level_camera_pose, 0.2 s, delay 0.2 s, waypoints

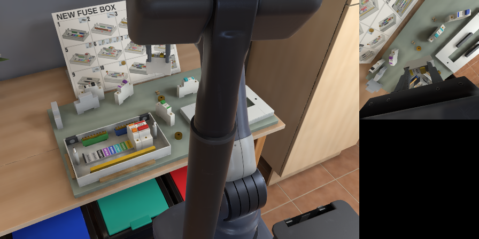R -49 594 887, 0 100 1, 100 0 -5, 44. Camera 806, 2 70 72, 100 -3 0
R488649472500600501600500495044

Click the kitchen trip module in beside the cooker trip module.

R471647432500600500565500424035
